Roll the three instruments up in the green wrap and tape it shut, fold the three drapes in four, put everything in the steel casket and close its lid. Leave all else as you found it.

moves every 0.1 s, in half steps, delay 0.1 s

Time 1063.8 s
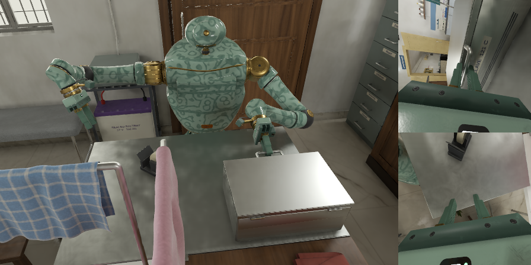C536 R392650464535591477502474403040e364632541 L555667435509530405496595530014e611680513

L500500502500500500514
hold
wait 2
L500498502
L502498512500500498500
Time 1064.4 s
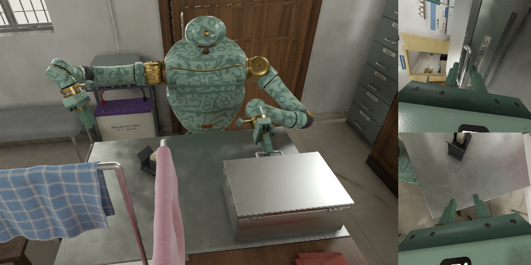C536 R392650464535591477502474403040e364632541 L555667436509530405496595530028e611680513

L501496524500500498504
L502494530
L502492528504500499505
L505492520514502502500
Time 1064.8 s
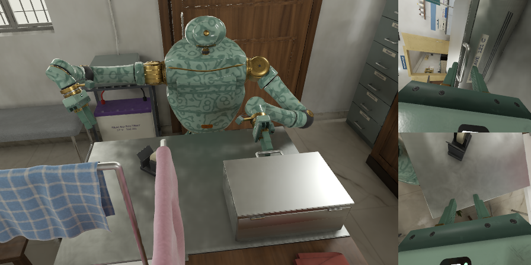C536 R392650464535591477502474403040e364632541 L556667439509530405497595530032e612681515

L508492513523504505506
L510494511527504506500
L508494511529506506505
L508494511529506506500
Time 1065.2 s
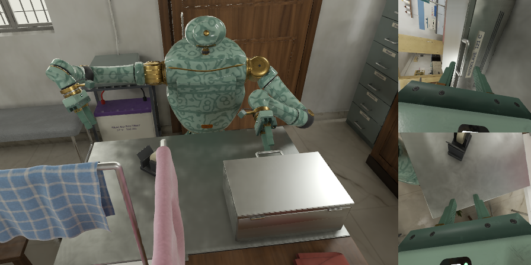C536 R392650464535591477502474403040e364632541 L557665443506541409496591541043e612680513

L508492513529504506506
L510492515527504506500
L512492514525504506505
L512492514525504506500
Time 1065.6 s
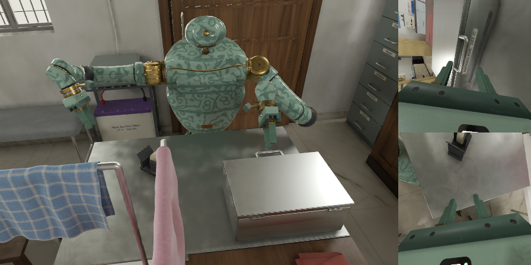C536 R392650464535591477502474403040e364632541 L559664446500562421494578562054e613674509

L511492517525504506506
L511492517525506508500
L511492517525506508505
L511490517525504508500
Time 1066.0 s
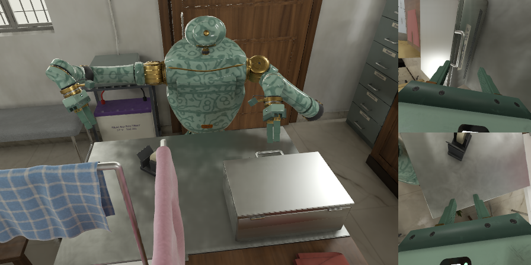C536 R392650464535591477502474403040e364632541 L561662449494575435493565576065e618664508

L513488518523504509505
L520482523522506511500
L526474529518506514505
L529470530516506514500
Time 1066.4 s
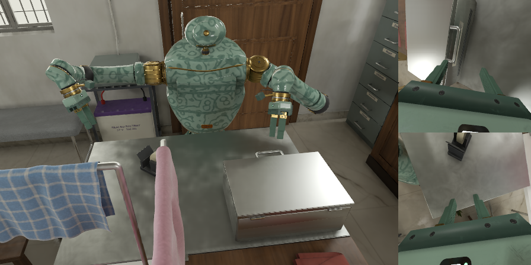C536 R392650464535591477502474403040e364632541 L564660453486585449492550586075e622656509

L524474527516506512500
L512484516
hold
hold
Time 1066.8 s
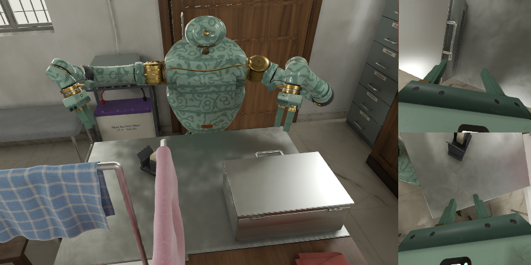C536 R392650464535591477502474403040e364632541 L569655458477588458491541591080e627651514

hold
L502498500500500502500
hold
L500500502
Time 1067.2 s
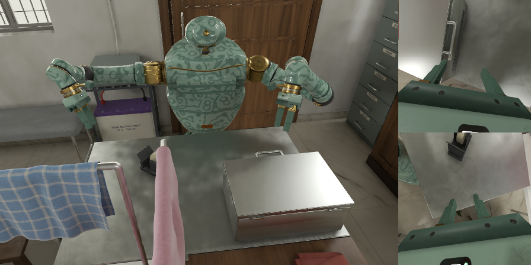C536 R392650464535591477502474403040e364632541 L569654458477588459491540591080e627651514

hold
hold
hold
hold
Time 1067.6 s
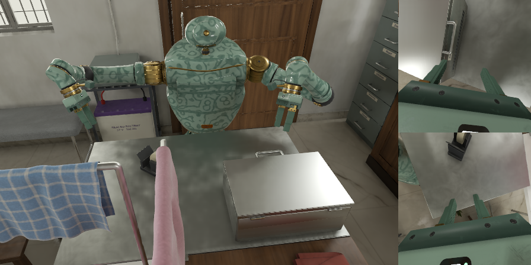C536 R392650464535591477502474403040e364632541 L569654458476588459491540591080e627651514

hold
hold
hold
hold
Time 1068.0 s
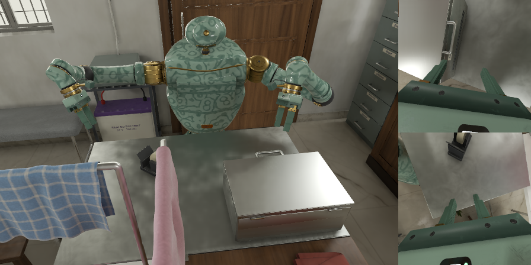C536 R392650464535591477502474403040e364632541 L569654458476588459491540591080e627651514

done
